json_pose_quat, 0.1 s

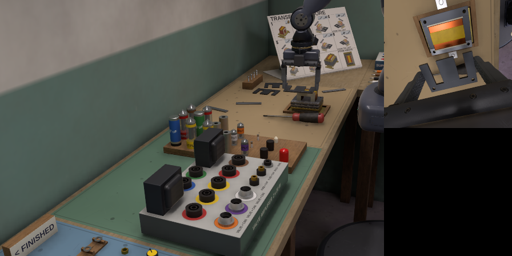R 370 37 905, 1 0 -100, -100 -6 -1, 95. Base. Camera 28 1426 1329, 45 -81 -37, -89 -46 -7
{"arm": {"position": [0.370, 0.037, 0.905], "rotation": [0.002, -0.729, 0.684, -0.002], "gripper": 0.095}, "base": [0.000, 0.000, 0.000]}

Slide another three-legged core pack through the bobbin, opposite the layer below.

{"arm": {"position": [0.358, 0.036, 0.872], "rotation": [0.002, -0.711, 0.703, -0.002], "gripper": 0.086}}
